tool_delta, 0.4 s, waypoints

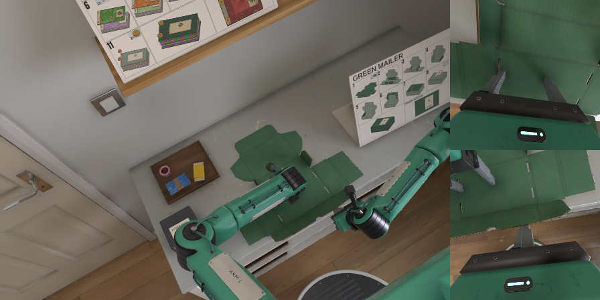R 229 1146 366, -25 86 45, 88 0 48, 0. L 59 1170 434, -7 99 12, 88 0 48, 84. Base. Camera 1186, -12 87 48, 99 14 0

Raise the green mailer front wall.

R551500517500497500500 L497499510501499501501 B500500500
